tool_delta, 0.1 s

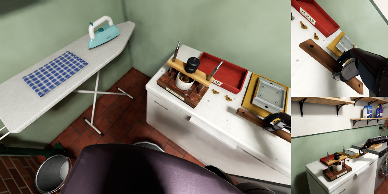R 526 468 126, 0 100 0, 60 0 80, 28, tips 13 19 105, 20 59 105, 5 60 105, -8 35 49, -18 34 44. Base. Head 15 60. Camera 554, 0 87 49, 100 0 0

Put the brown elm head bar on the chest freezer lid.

R472470535500500500485t500508498i500496499m500497499r500500500l500500500 B500500500
